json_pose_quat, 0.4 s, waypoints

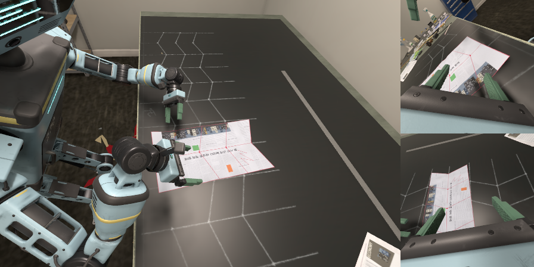R 565 -247 216, 74 12 -67, 15 -99 -2, 110. L 530 51 91, -12 -88 -45, -58 43 -69, 80. Camera 499 -500 738, 17 57 -81, 98 -17 9
{"right": {"position": [0.565, -0.247, 0.216], "rotation": [0.037, -0.910, -0.064, -0.407], "gripper": 0.110}, "left": {"position": [0.530, 0.051, 0.091], "rotation": [0.206, 0.230, -0.820, 0.482], "gripper": 0.080}}

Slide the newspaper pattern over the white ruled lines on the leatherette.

{"right": {"position": [0.600, -0.185, 0.166], "rotation": [0.033, -0.939, -0.077, -0.335]}, "left": {"position": [0.518, 0.086, 0.115], "rotation": [0.208, 0.228, -0.820, 0.482]}}
